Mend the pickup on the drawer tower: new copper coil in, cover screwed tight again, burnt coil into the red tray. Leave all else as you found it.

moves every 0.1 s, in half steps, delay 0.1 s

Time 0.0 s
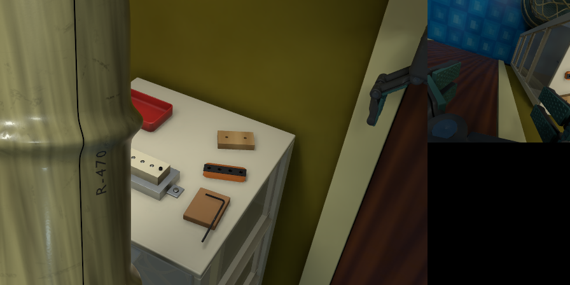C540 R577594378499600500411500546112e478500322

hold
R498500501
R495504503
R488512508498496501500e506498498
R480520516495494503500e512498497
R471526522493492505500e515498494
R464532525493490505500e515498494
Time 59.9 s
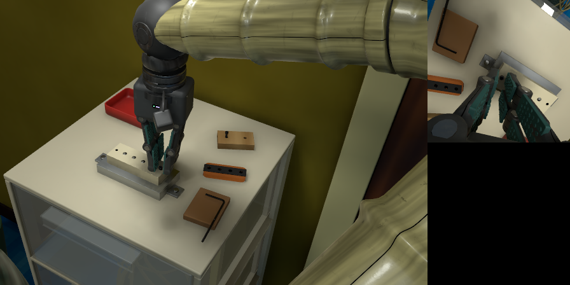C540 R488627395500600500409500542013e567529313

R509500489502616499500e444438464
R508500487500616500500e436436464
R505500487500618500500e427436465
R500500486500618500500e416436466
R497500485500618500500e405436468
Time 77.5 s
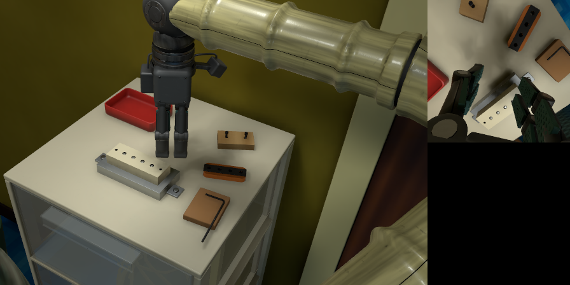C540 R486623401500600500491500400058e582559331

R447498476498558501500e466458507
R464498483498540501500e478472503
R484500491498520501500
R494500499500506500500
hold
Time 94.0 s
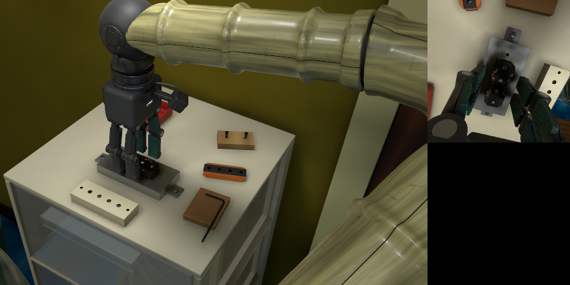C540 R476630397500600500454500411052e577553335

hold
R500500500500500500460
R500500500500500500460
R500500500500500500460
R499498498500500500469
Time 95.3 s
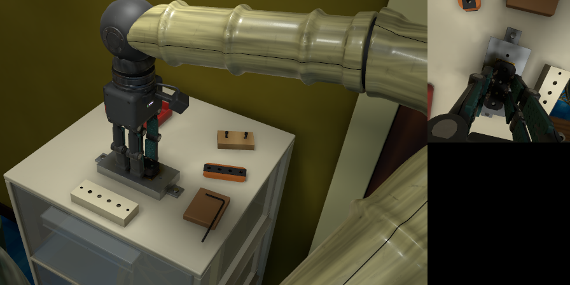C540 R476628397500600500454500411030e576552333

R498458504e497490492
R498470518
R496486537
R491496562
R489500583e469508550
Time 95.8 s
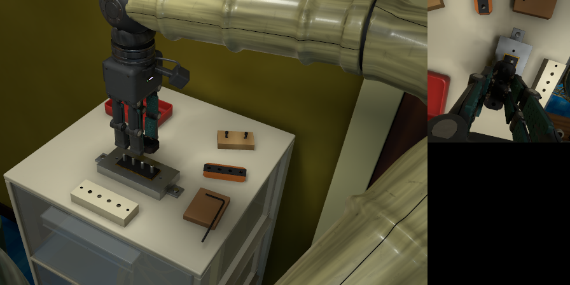C540 R475621404500600499454499411030e573550336

R487502598502502499500e465514558
R487504606e458514563
R487502608503502501500e454514560
R487502601503502501500e456514557
R490504582e463512545
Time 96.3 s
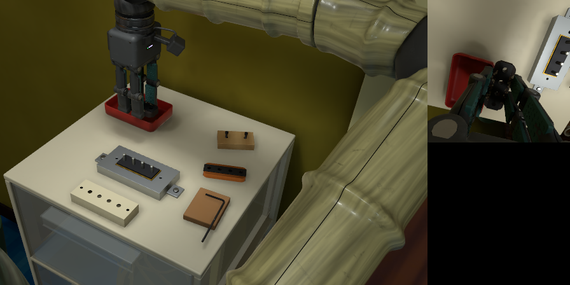C540 R472621431500600499453499412030e562554353

R493506561e472510534
R494514538e483512524
R496522522
R501516512
R499506503
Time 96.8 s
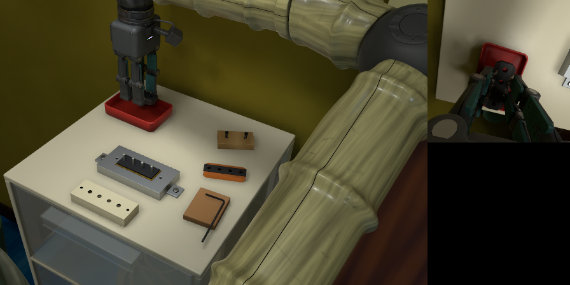C540 R470625441500600500453500412030e558557359

hold
hold
R494514502
R489528502
R492536503
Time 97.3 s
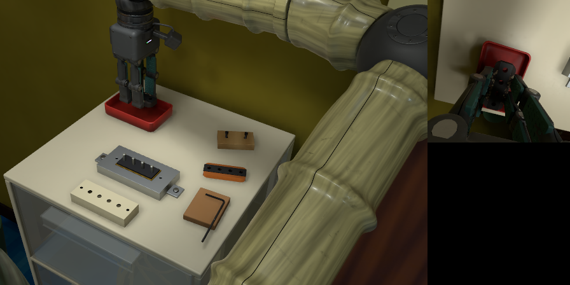C540 R469628442500600500453500412030e557558360

R498534501e502518511
R502520499
hold
hold
hold
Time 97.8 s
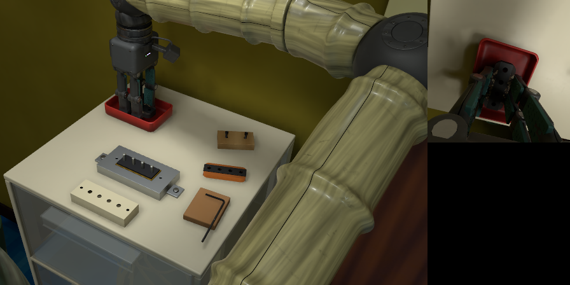C540 R469633442500600500453500412030e558560361

hold
R500504500
R498508501
R498510501
R499508498
R499506498
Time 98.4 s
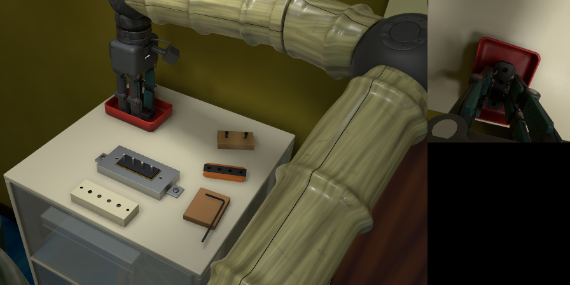C540 R469635442500600500453500412030e557561362

R500506500
R500500500
hold
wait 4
R500500500500500500510
R500500500500502500507
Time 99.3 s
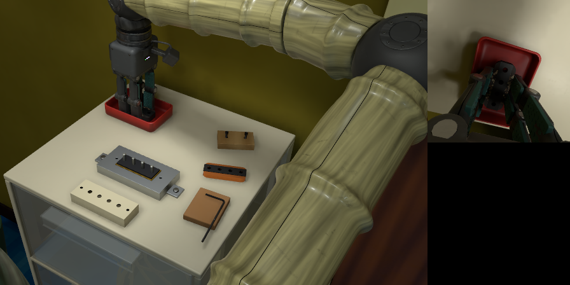C540 R469635442500600500453500412030e557561361

hold
hold
hold
R500484500
R500464500
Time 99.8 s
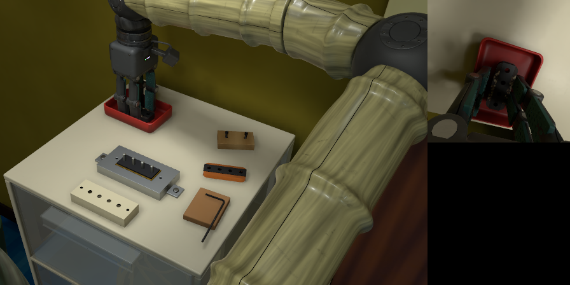C540 R469635442500600500452500412037e557560361

R501446497500498500500e496480491
R504440495499498498515e498480487
R517454486500496500500e511484478
R532476469500492500500e531492467
R552490452500488500500e553502454
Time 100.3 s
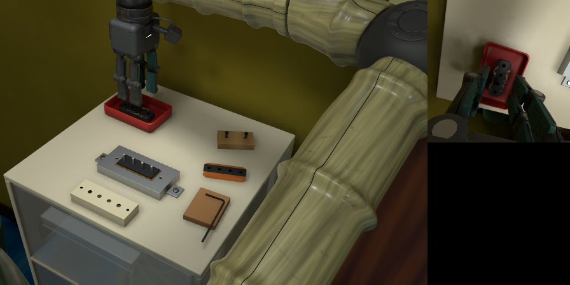C540 R471623440500600500454500411048e558556358

R568496436500484500500e569508438
R577500428498482501500e576512426
R581500423498480501500e577514421
R581500423497480499500e574518418
R581500423499482498500e569522416
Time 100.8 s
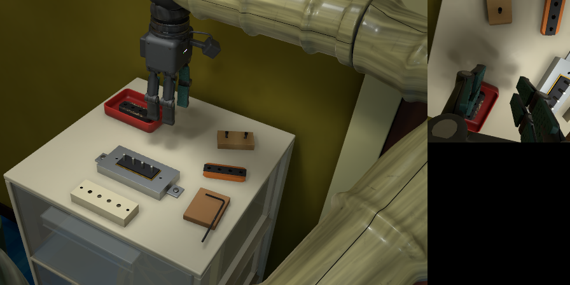C540 R491622421500600500469500405052e580559336

R577502428499482498500e563524418
R575500432497482499500e557522417
R563504443497486499500e546522430
R547510456498488501500e535522445
R532520469497492499500e526518463
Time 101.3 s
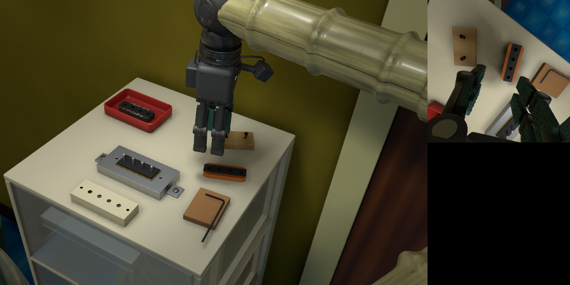C540 R509622405500600500483500401052e592564318

R519530482499496498500e516518484
R507526493499498498500
R501512497
hold
hold
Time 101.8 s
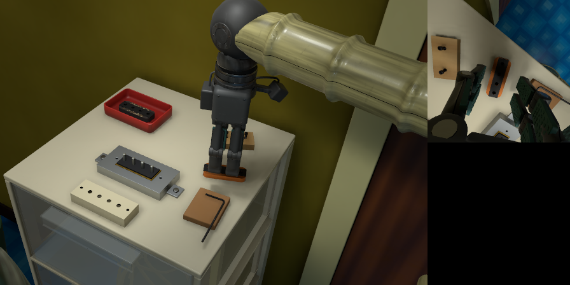C540 R514628400500600500487500401052e596568313

hold
hold
R501518502500498500500
R499538503501496502500
R499542503501496502500
R500534500
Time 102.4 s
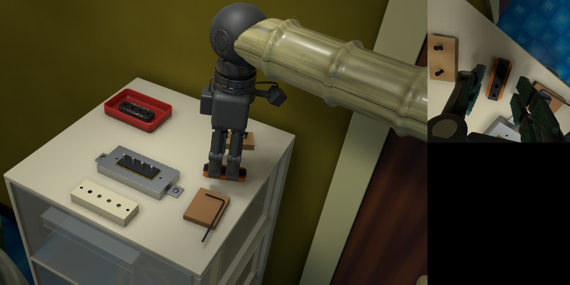C540 R514633401500600500489500401052e597570314

R499518498e502512503
Re501508502
hold
R500498500500500500460
R498500501500500500460
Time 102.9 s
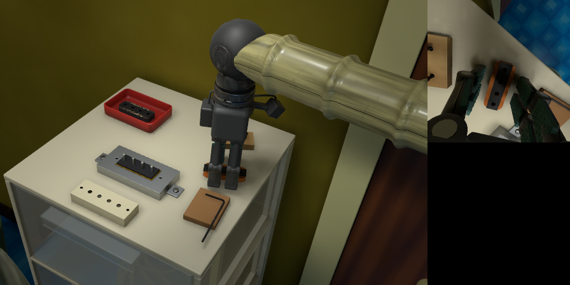C540 R514636400500600500489500401052e597572314

R500500500500500500460
R499502498500500500470
hold
hold
hold
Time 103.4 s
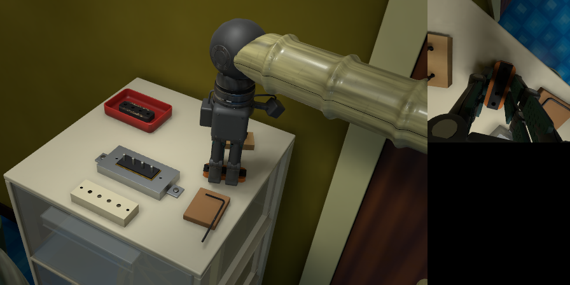C540 R514636400500600500489500401030e597572314

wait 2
R498482501
R498460501
R494440499500502500500e493476493
R486434497499504498500e488474501
R467450498499510498500
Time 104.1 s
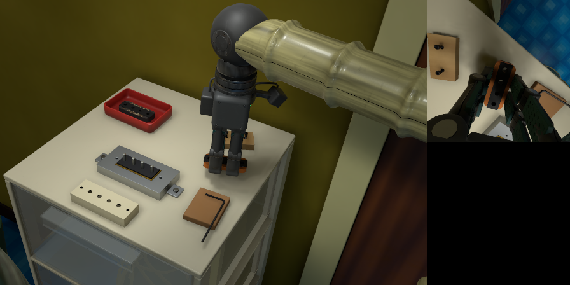C540 R513627400500600500488500401030e596567313

R443470495500514500500
R419488492500520500500
R407496491500526500500e455460548
R399500491500528500500e451462553
R401500490500528500500e449460549
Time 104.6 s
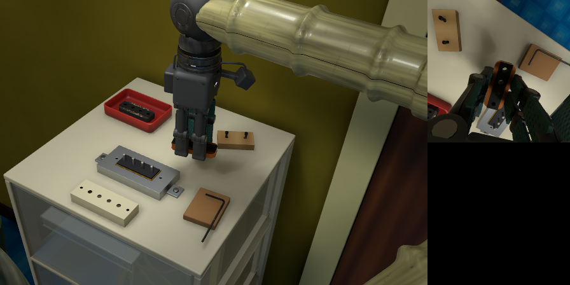C540 R494621398501600500471500404030e585556323

R416498490501524502500e453466542
R435500494499518503500
R461510496499510503500
R477518499500506500500
R490514500
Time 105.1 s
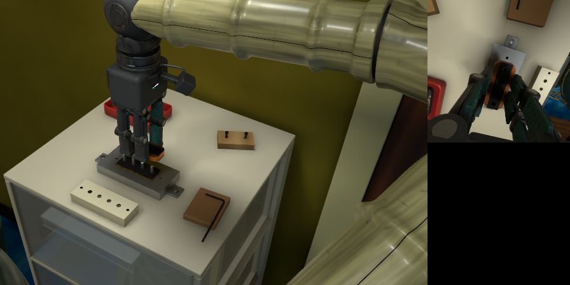C540 R477623397500600500455500411030e576550332

R497504499
hold
hold
R498500501
R500504500499502503500
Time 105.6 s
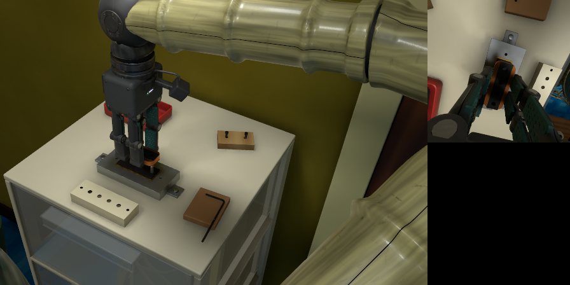C540 R476624397500600500455500411030e576550332

R500508500
R502510499500502500500
R500510500
R498510501
R500510500
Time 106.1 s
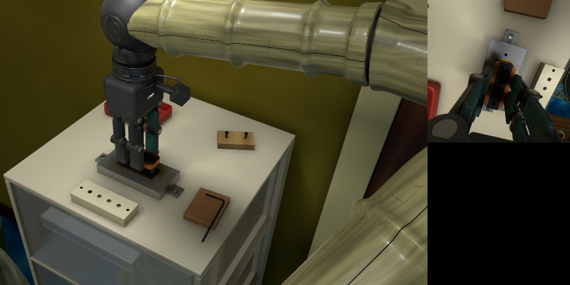C540 R476626397500600500453500412030e576550332

R500510500
R500508500
R500508500
R500510500
R499510498
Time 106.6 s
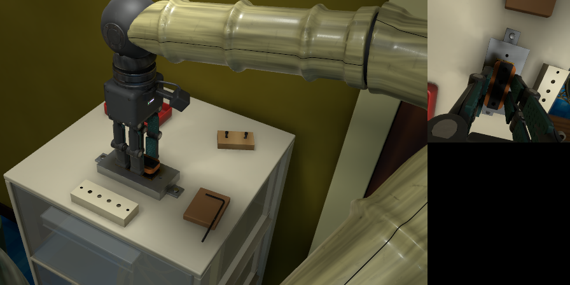C540 R476629397500600500453500412030e576551333

R499510498e503510505
R500510500
R500510500
R500500500
hold
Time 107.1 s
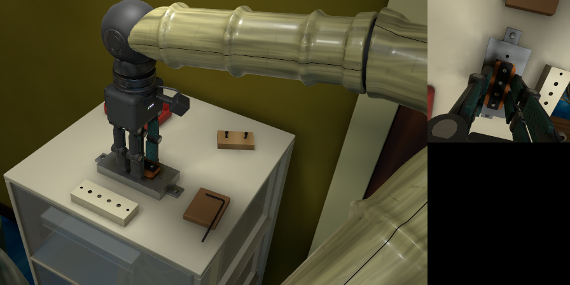C540 R476630397500600500453500412030e577552333

hold
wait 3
R500500500500500500522
hold
hold
hold
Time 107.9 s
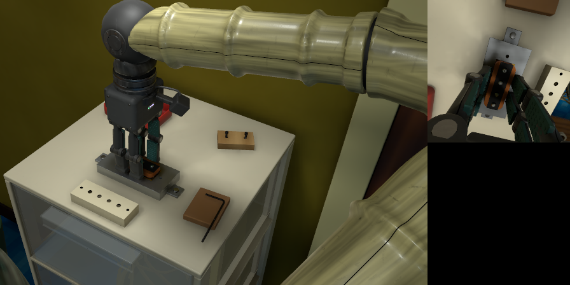C540 R476630397500600500453500412046e577552333

R498494501
R499476498
R497460495500500500506
R489460483
R479470466e495484489
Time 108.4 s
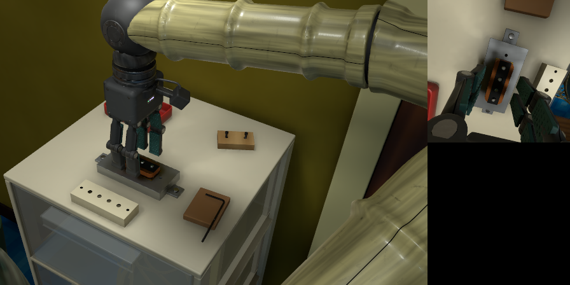C540 R475625396500600500453500412056e576549331

R467484445e495484489
R462496434e490480490
R464502440e488482493
R471506454
R480516468498498501500
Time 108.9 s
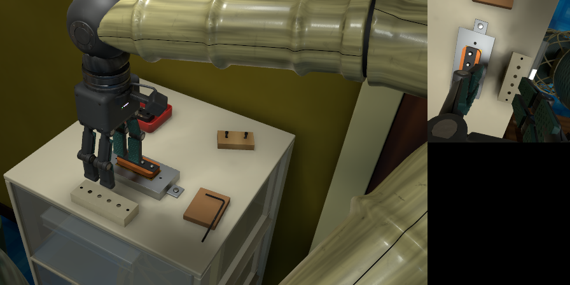C540 R467622382500600500453501412058e573544329

R486522476
hold
R496504498
hold
hold
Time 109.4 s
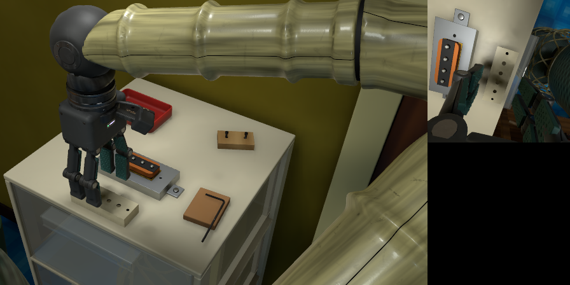C540 R465626378500600500454500411058e572544329

R501522497
R502544496e503516515
R501550497e502518521
R500540500e500514517
R499522498e500508510
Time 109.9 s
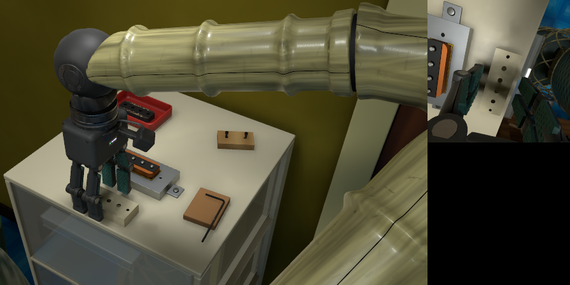C540 R465635377500600500454500411058e573547333

hold
hold
R500500500500500500460
R500500500500500500460
R500500500500500500460
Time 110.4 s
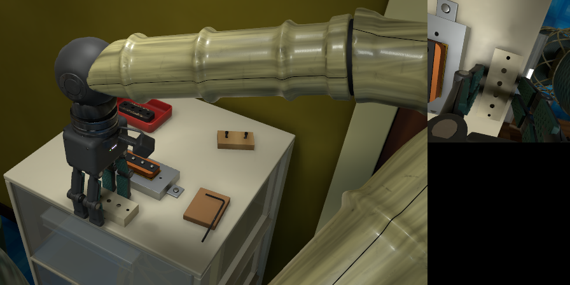C540 R465636377500600500454500411037e573547333

R500500500500500500463
hold
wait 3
R498476501
R499452503
R504436509e501484477
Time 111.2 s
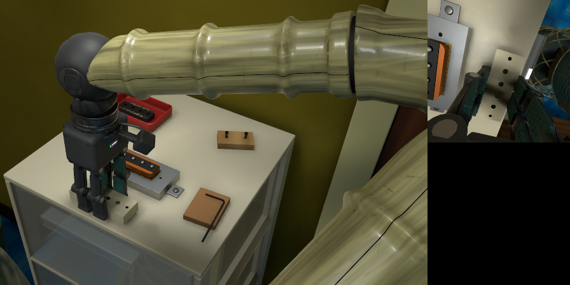C540 R465632377500600500454500411037e573547332

R512436521e505492479
R525456544e509504492
R536478563e509514503
R539494571e510520510
R535502566e506520513
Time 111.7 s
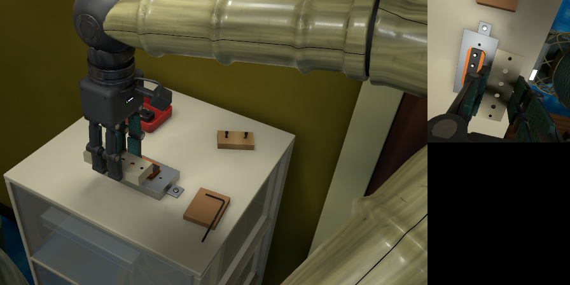C540 R471621388499600499454499411037e575546329

R526512548e503516512
R515520529e502512511
R505514511e502506506
R501504502
hold
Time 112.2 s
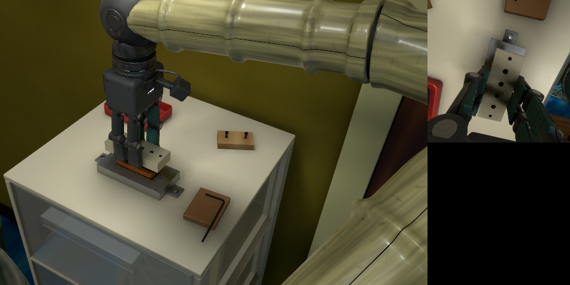C540 R476624397500600500454500411037e576550332

hold
R500502500
R501504502
R501508502
R501510502
R500510500502500499500
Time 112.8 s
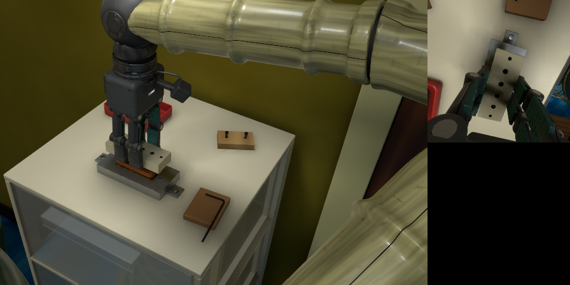C540 R476625397500600500454500411037e576550332

R498510501
R498510501
R500510500
R499510498
R500500500
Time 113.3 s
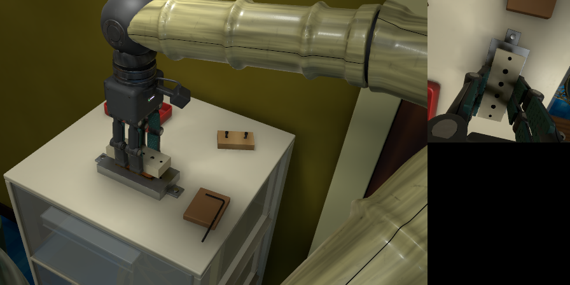C540 R476627397500600500454500411037e576551332

hold
hold
hold
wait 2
R501500497
R501502497497500499500
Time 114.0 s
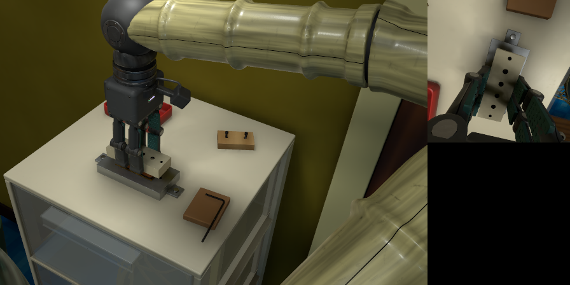C540 R476627397500600500454500411037e576550332

R499502498497498499500
hold
R497500499
hold
R498498501500502500500
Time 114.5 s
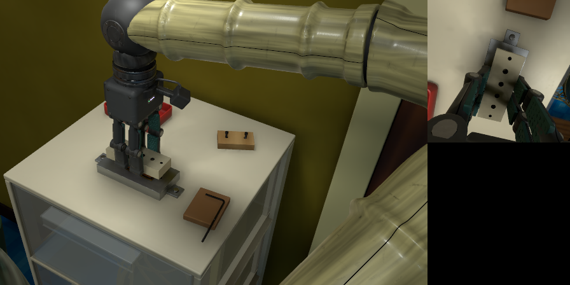C540 R476628396500600499455499411037e576550333

R499498503500504500500
R501500502500504500500
R501500502500504500500
R503500501
R502500499
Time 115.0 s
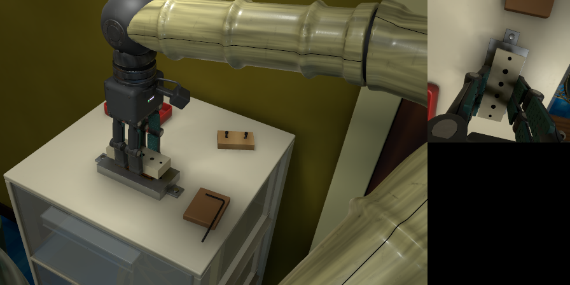C540 R476627397500600499452499412037e576550332

R501500497
R499500496
R498500497500498500500
R497500499500496500500
R497500502500496500500
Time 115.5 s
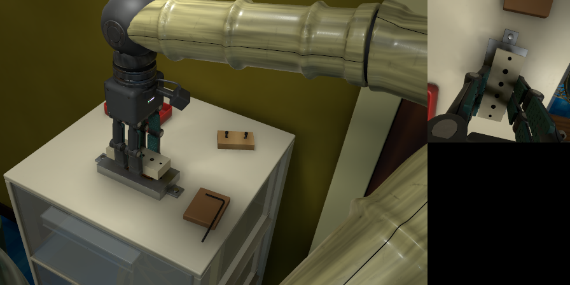C540 R476628396500600499453499412037e576550332

R497498502500496500500
R499498503
R502500503500500500500
R504500502500504500500
R502500499500506500500
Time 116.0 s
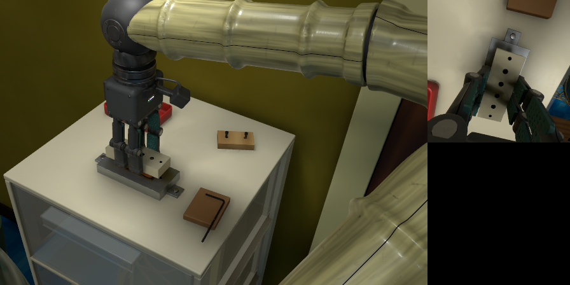C540 R476628397500600499454499411037e576550332

R501500497502502499500
R499500498
R497498499500498500500
hold
hold
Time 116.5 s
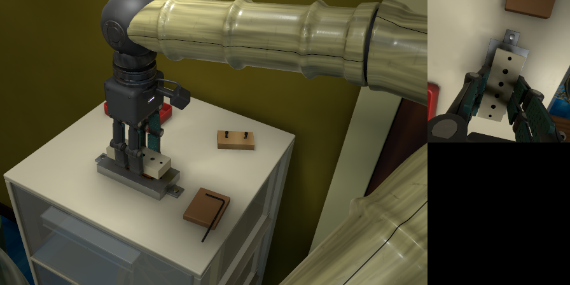C540 R476627397500600500453500412037e576550332

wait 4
R500502500
R500506500e503508505
R500510500e505510507
R500512500
R499512498
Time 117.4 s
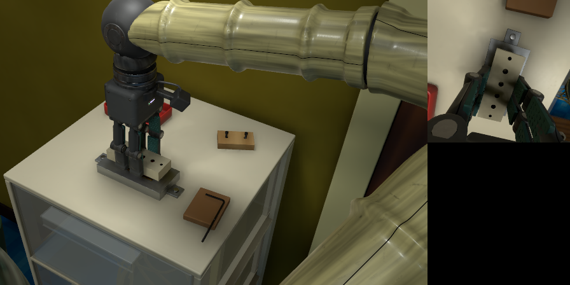C540 R476629397500600500454500411037e576551333

R499512498
R500512500
R500510500
R500500500
hold
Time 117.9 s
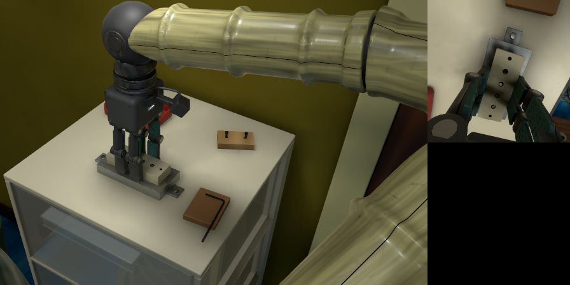C540 R476631397500600500454500411037e576551333

hold
hold
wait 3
R503502501500498500500
R500502500500496500500
hold
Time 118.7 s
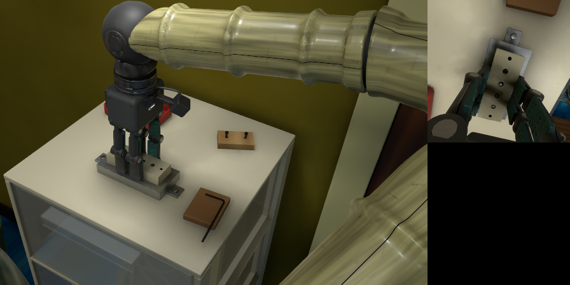C540 R476631397500600500455500411037e576552333

hold
R497502499
R498502501
R499502503500504500500
R501500502500506500500
R501500502500506500500
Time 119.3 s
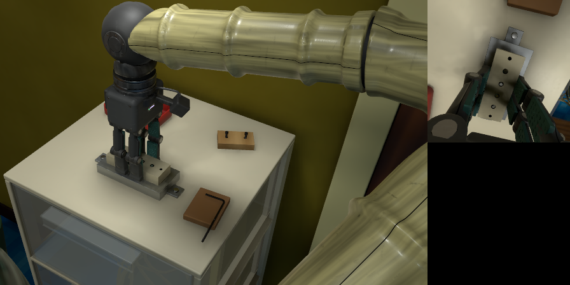C540 R476631397500600500453500411037e576551334

R503500501
R504500499
R503500498
hold
R501500497499498498500
R498500497499496498500
